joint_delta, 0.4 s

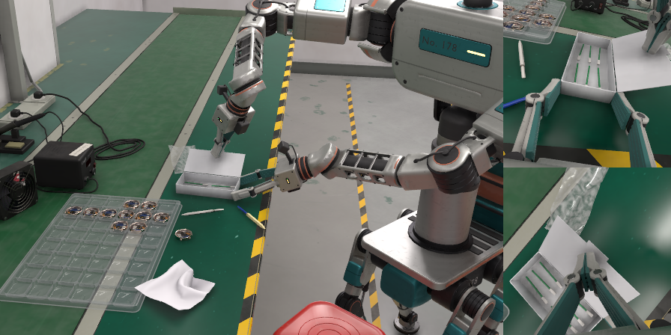R joints 98 50 -111 100 -146 111 101, 565 -444 831, 5 -45 -89, -100 -9 0, 0. L joints 60 -12 -97 66 6 -39 -96, 575 -315 770, 59 -69 -42, -76 -65 1, 80. Torso joints 251. Camera 1524 866 1586, -57 -69 -44, -78 63 2

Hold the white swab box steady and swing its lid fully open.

R507449516466523473423527 L500507501513503493500523
